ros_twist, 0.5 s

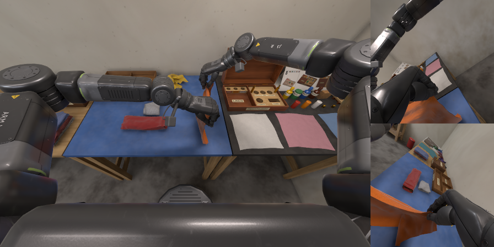R 568 -102 230, 2 11 -99, 21 97 11, 0, tips 15 40 126, 20 55 127, 4 51 126, -13 47 122, -27 49 110. L 344 -100 232, 0 -34 -94, 0 94 -34, 0, tips 15 -42 126, 22 -48 125, 3 -50 127, -13 -47 122, -28 -49 110. Base. Head 0 54. Camera 68 -1 623, 58 0 -82, 0 -100 0

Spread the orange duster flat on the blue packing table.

right_twist: {linear: {x: 0.004, y: -0.105, z: 0.074}, angular: {x: 0.04, y: -0.01, z: 0.03}}
right_gripper: {position: 0.000}
right_thumb: {thumb_x: 0.000, thumb_y: 0.000, thumb_z: 0.000}
right_index: {index_x: 0.000, index_y: 0.000, index_z: 0.000}
right_middle: {middle_x: 0.000, middle_y: 0.000, middle_z: 0.000}
right_ring: {ring_x: 0.000, ring_y: 0.000, ring_z: 0.000}
right_little: {little_x: 0.000, little_y: 0.000, little_z: 0.000}
left_twist: {linear: {x: 0.002, y: -0.104, z: 0.074}, angular: {x: -0.13, y: -0.01, z: 0.00}}
left_gripper: {position: 0.000}
left_thumb: {thumb_x: 0.000, thumb_y: 0.000, thumb_z: 0.000}
left_index: {index_x: 0.000, index_y: 0.000, index_z: 0.000}
left_middle: {middle_x: 0.000, middle_y: 0.000, middle_z: 0.000}
left_ring: {ring_x: 0.000, ring_y: 0.000, ring_z: 0.000}
left_little: {little_x: 0.000, little_y: 0.000, little_z: 0.000}
cmd_vel: {linear: {x: 0.000, y: 0.000}, angular: {z: 0.000}}
head: {pan: 0.00, tilt: 0.00}
